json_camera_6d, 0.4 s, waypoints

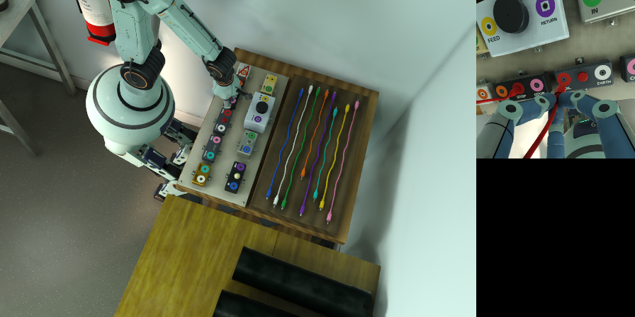R -32 -209 1519, 7 31 95, -89 45 -8, 0, tips 0 -8 147, 10 7 147, -4 3 145. Base. Camera 2196, 8 -42 -90
{"arm": {"position": [-0.032, -0.209, 1.519], "rotation": [0.452, 0.837, -0.309, -0.889, 0.452, -0.077], "gripper": 0.000, "thumb": [0.000, -0.008, 0.147], "index": [0.010, 0.007, 0.147], "middle": [-0.004, 0.003, 0.145]}, "base": [0.000, 0.000, 0.000]}

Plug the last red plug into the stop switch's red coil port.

{"arm": {"position": [-0.035, -0.202, 1.539], "rotation": [0.452, 0.838, -0.306, -0.889, 0.452, -0.076], "gripper": 0.000, "thumb": [0.000, -0.003, 0.144], "index": [0.004, 0.002, 0.143], "middle": [0.000, 0.001, 0.143]}, "base": [0.000, 0.000, 0.000]}
